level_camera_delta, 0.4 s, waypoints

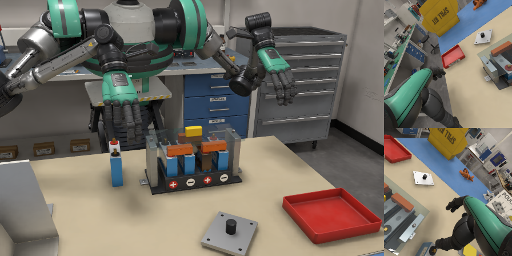R -141 335 756, 0 100 0, 37 0 -93, 76, tips 15 1 124, 24 90 125, 6 94 125, -10 40 66, -21 39 60. L 228 314 975, 0 100 0, -40 0 92, 96, tips 15 25 116, 21 -117 118, 4 -118 119, -13 -117 115, -28 -116 93. Base. Camera 510, 1 40 92, 100 -2 0

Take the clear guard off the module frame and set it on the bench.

R580500540500497500466t500517500i500482500m500480500r500500500l500500500 L501500500500500500500t500501500i500501501m500503501r500501501l500503502 B500500500
